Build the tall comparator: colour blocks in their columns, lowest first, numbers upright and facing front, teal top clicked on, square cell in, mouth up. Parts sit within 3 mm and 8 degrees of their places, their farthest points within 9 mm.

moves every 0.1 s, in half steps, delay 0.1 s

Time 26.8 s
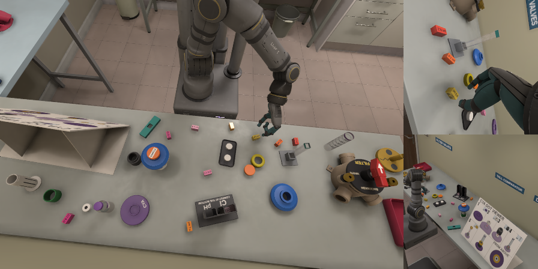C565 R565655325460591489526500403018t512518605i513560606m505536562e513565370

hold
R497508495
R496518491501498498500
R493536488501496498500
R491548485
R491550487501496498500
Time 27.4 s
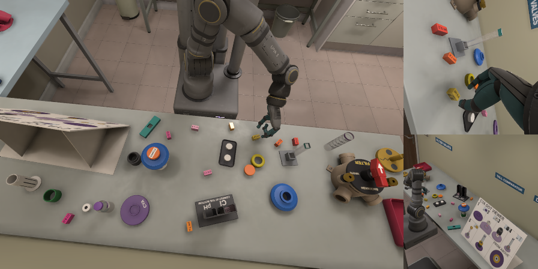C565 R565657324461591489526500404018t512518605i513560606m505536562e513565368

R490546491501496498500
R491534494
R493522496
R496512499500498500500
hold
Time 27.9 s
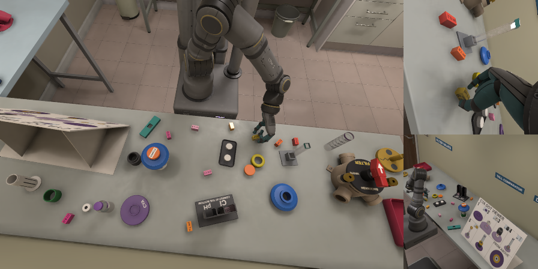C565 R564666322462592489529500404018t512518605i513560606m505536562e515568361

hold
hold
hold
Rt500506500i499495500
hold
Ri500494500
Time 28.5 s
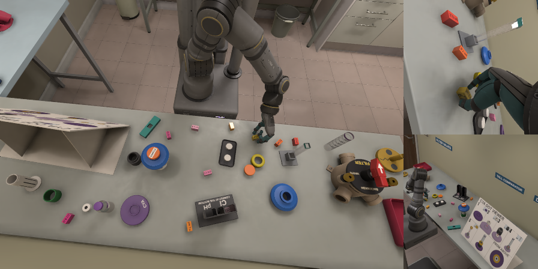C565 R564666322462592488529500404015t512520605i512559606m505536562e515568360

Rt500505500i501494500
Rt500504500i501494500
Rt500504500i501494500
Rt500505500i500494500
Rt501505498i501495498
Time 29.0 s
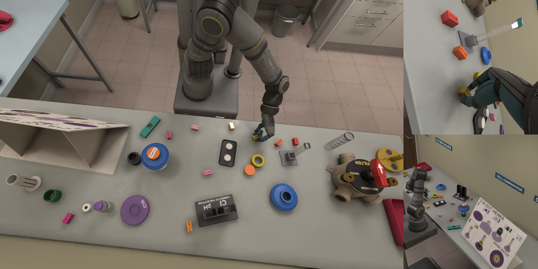C565 R564666322462592488529500404006t513526605i513551606m506536562e515568360

Rt501510497i501490496m500500498
Rt502514495i503486494m500500497
Ri502487495
Rt501514495i502487495m500500497
Rm500500497
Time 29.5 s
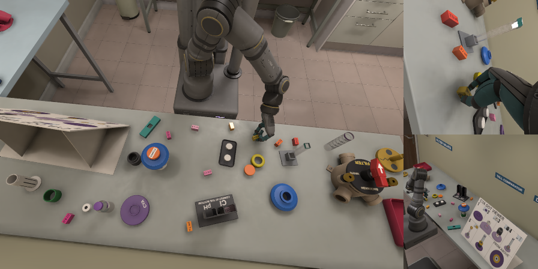C565 R564666322462592488529500404004t513527604i514550605m506536560e515568360

hold
hold
R499492498m500500497
R498480493
R501460473
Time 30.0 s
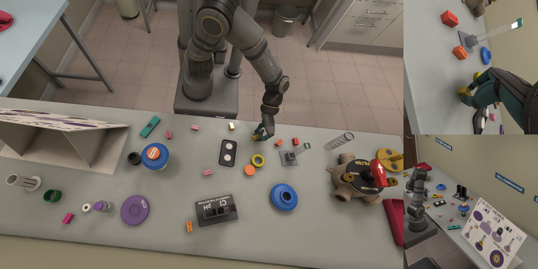C565 R564666322462592488529500404004t513527604i513550605m506537556e515568360

R502440447500502500500m500500498
R497428415500504500500
R489422392500504500500
R473422381499504502500m500501499
R460422378498504501500e475500493
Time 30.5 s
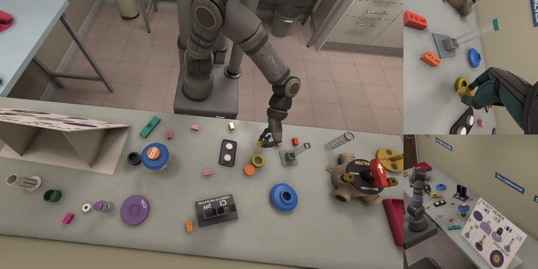C565 R563654309461592489527500404004t512527604i513550605m506537553e512566364

R444426380498504501500
R432430381498504499500
R420436386498504499500
R413442390498504499500
R403448396498504501500
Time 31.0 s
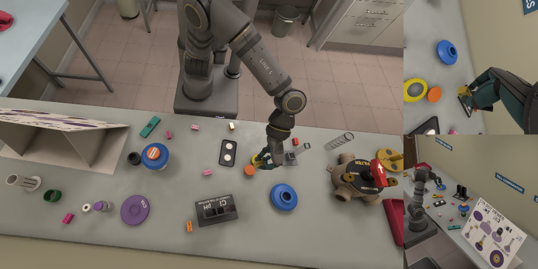C565 R552640286461591490525500403004t512527604i513550605m506538553e507566363

R396454399498504501500
R391460401498504501500
R386468404498506499500
R384478406
R384490408498506501500
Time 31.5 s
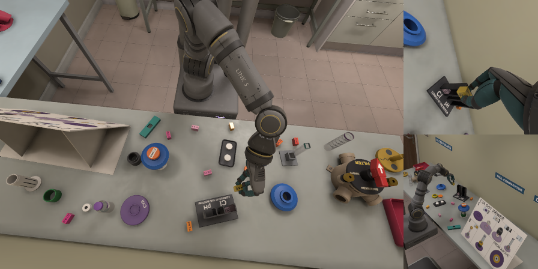C565 R531632266460591490522499402004t512527604i513550605m506538553e502567360

R398502417498506501500
R417512431e467528454
R446518453498504501500
R468518473
hold
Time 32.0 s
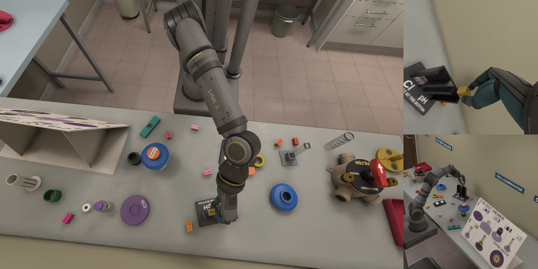C565 R514633252459591491518499402004t512527604i513550605m506538553e495572352

hold
hold
R498500499
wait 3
R499510502
R501518504498498499500
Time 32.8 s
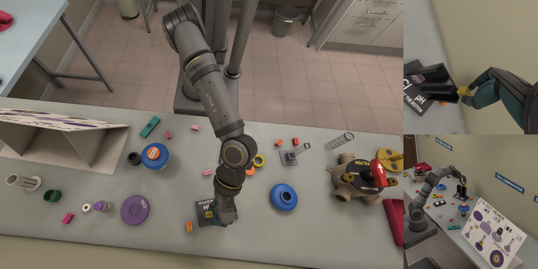C565 R513634251459591491518498402004t512527604i513550605m506538553e494573350

R501524504
R499522502
R500516500
R498510499
hold
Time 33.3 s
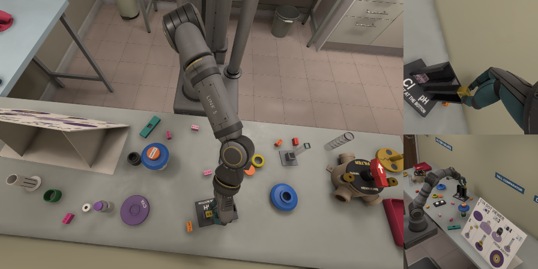C565 R513638251459591490519497402004t512527604i513550605m506538553e495573350

hold
hold
Rt501507498i501493498
Rt499500500i500499500
Rt500499500i500501500
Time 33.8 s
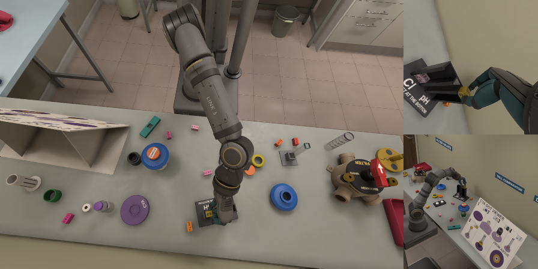C565 R513638251459591490519497402004t512527604i513550605m506538553e495573350

Rt500499500i500502500
Rt500498500i500502500
Rt500498500i500503500
Rt501494500i500506500m500499503
Rt501496500m500498504
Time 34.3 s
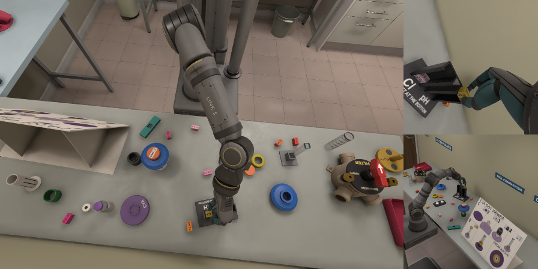C565 R513638251459591489519497402009t512524604i513553606m506538553e495573350

Rm500499507
Rt500499500
Rm499501505
hold
hold
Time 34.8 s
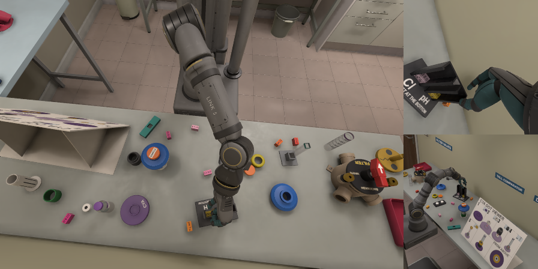C565 R513638251459591489519497402015t513520604i513558606m506536560e495573350

Rm500500501
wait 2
R500494500t500495500i500505500
R498484499t500491500i500509500
R491464504499500496500t500492500
R479446509497498489500
R456446519495496478500
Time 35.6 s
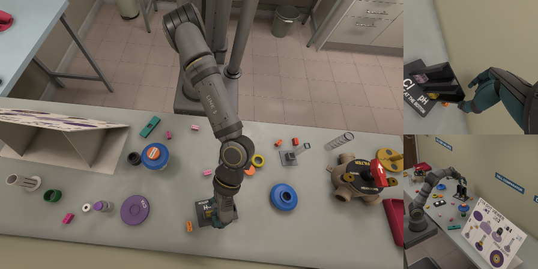C565 R513636251459591489519497402025t513514604i513566606m505537562e495572351

R432456530494494469500
R410476535493496463500
R400490534495496464500e450488564
R413496525497498470500
R432496515499498479500
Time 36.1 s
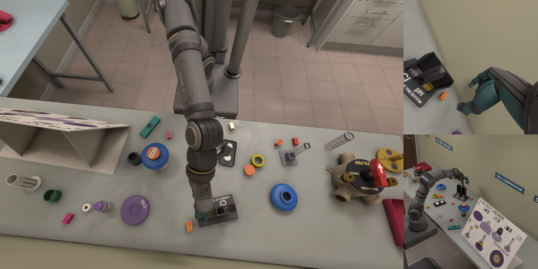C565 R501629256478596485520490403028t513512604i513567606m505537562e490568363

R459496508499498487500
hold
R491500502
hold
hold
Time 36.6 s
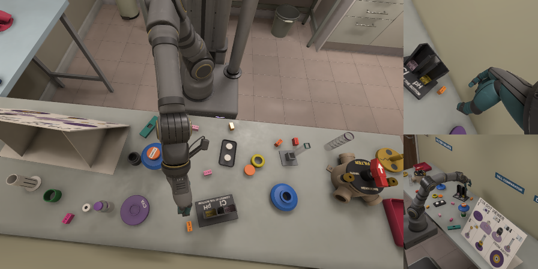C565 R493629258487598484521487403028t513512604i513567606m505537562e483569367

hold
hold
hold
R500502500
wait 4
B498505500
B494515500
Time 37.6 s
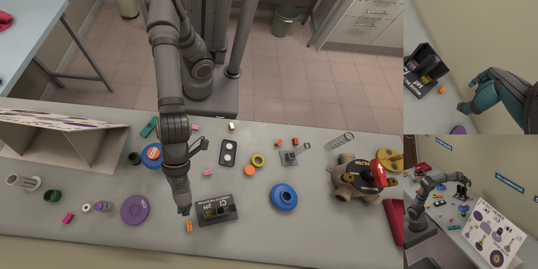C565 R493629259487598484521487403028t513512604i513567606m505537562e483569367

B490527500
B487537499
B484546499
B480553499
B478559500
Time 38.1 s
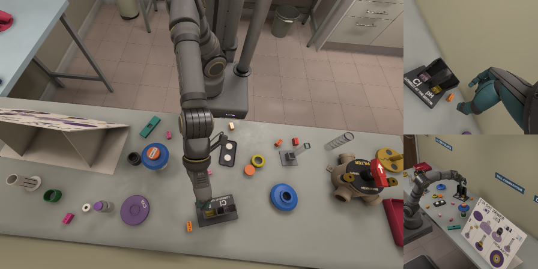C565 R507629262487598484520487403028t513512604i513567606m505537562e498569371

B477563499
B477566499
B476565499
B477563500
B478559499
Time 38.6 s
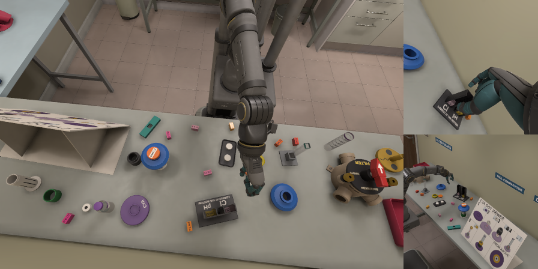C565 R541629271487598484520487403028t513512604i513567606m505537562e531569379

B481553499
B484545499
B487536500
B490526500
B494514500
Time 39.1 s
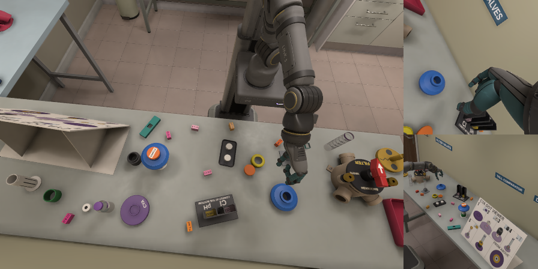C565 R567629278487598484520487403028t513512604i513567606m505537562e558569386

hold
hold
hold
hold
hold
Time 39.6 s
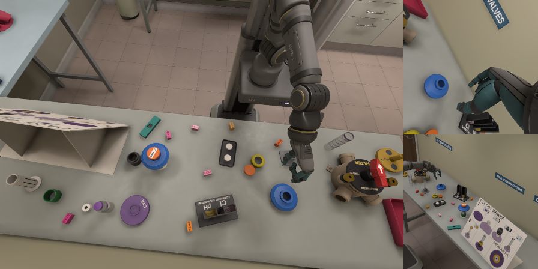C565 R570629279487598484520487403028t513512604i513567606m505537562e561569387

hold
R492504508501500496500
R481510520501498490500
R456520543503498478500
R434530564506496467500
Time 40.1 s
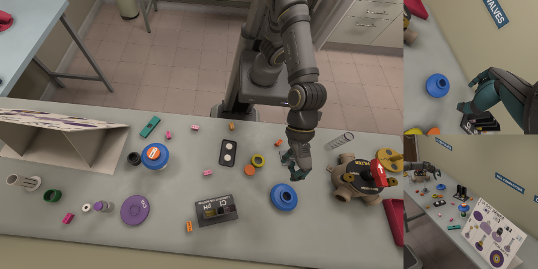C565 R569630281490598485520487403028t513512604i513567606m505537562e560569388

R415538584510496461500
R408544596512496460500
R406550602516496463500
R407554606517496467500
R410556609518496471500
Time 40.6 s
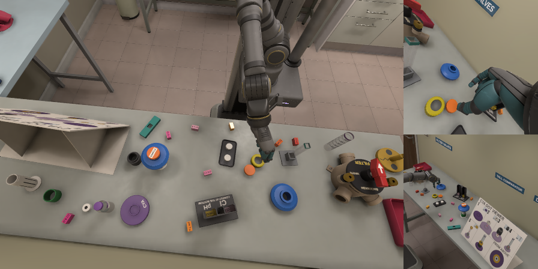C565 R553638298515599492519489402028t513512604i513567606m505537562e542577401

R416556613519496476500
R421554616519496476500
R425554617520496478500
R434552613e486546573
R442550605
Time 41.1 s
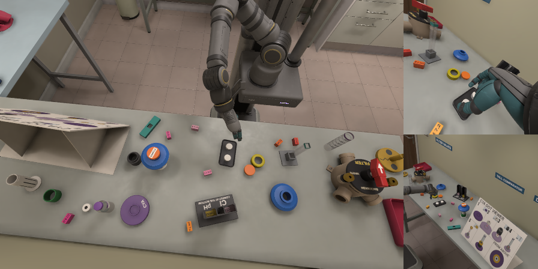C565 R537649321532595504520498402028t513512604i513567606m505537562e532588417

R461540579
R477528552502500499500
R490516524
R496508509
hold
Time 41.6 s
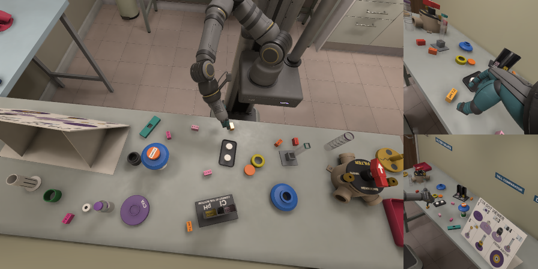C565 R531656335534594507521500402028t513512604i513567606m505537562e532594428

hold
hold
hold
hold
R499500496
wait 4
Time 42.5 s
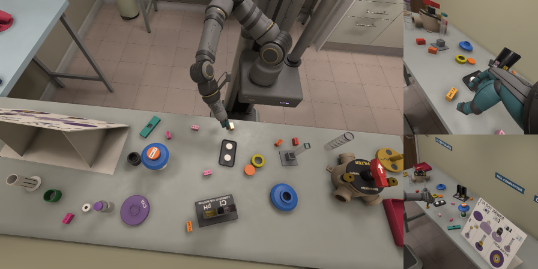C565 R531656335534594507521500402028t513512604i513567606m505537562e531594428

R507506498
R515516498500498500500
R526530496
R533540498500496500500
R533544498
R531540500
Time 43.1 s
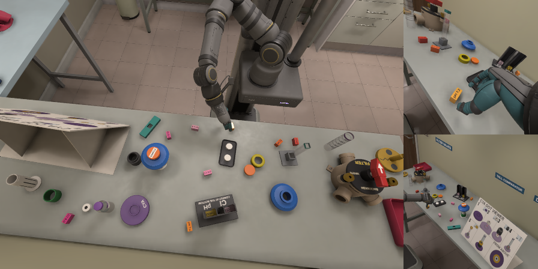C565 R535661334534594507522500402028t513512604i513567606m505537562e531595428

R520530501501498502500
R514520502
hold
hold
hold
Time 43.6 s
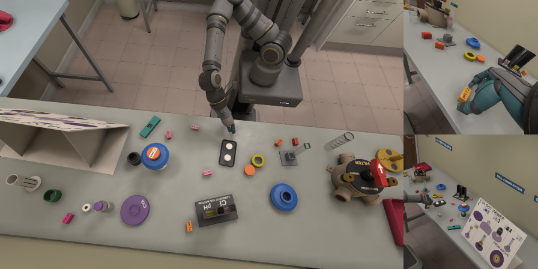C565 R538666335533594508523500403028t513512604i513567606m505537562e530595427

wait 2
Rt500506500i500495500
hold
Ri500495500
Rt500504500i500494500
Rt500504500i500494500
Rt500504500i500494500
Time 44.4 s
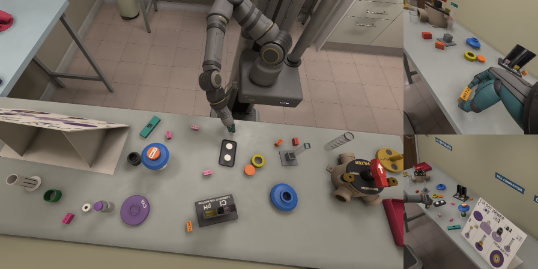C565 R538666335533594508523501403020t513517604i513562606m505537562e530595427

Rt500504500i500494500
Rt500502499i500496499
Rt501507498i501491497m500500499
Rt501513497i501487496m500500497
Rt501514497
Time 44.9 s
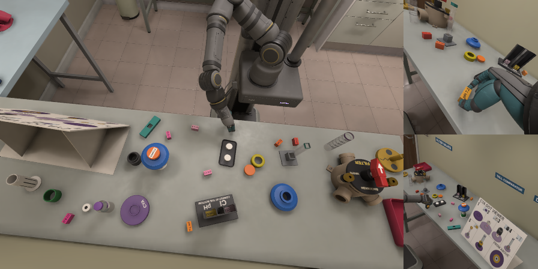C565 R538666335533594508523501403015t513519604i513556605m505537562e530595427

Rt501515497i502488497m500500497
Rm500500497
hold
Rt501513497i501486496m500500497
hold
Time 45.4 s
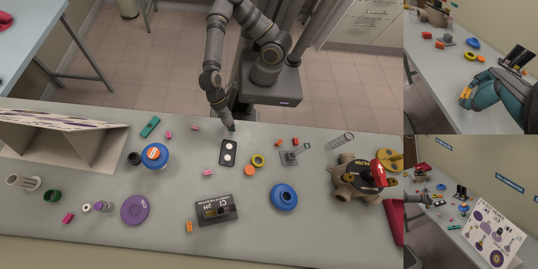C565 R538666335533594508523501403014t513520604i514557605m505537557e530595427

hold
R500494498m500500498
R499484496
R495470488500510500500
R491460477500520500500m500501498
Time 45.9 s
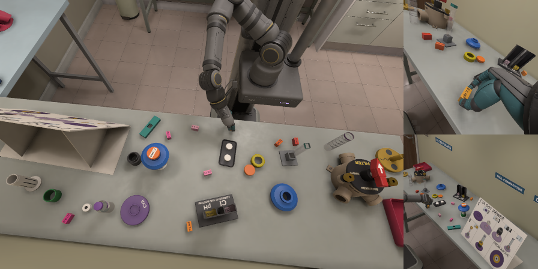C565 R538665334533594508523501403014t513520604i512557605m505537554e531595427

R485456463500534498500
R480456449500542498500
R475458438500546498500
R470460431500548500500
R469464428498550500500
